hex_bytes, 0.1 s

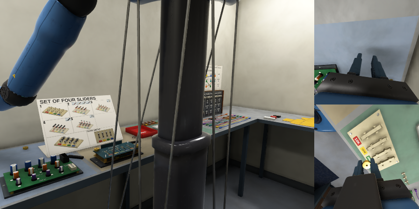R 200 312 1213, 0 100 1, -38 -1 92, 23. L -741 316 758, 1 100 0, -47 0 88, 30. Base. Camera 408, 0 15 99, 100 -2 0

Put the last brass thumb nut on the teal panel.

800800800800800800FFF800800800800800800ADA80C8307F6
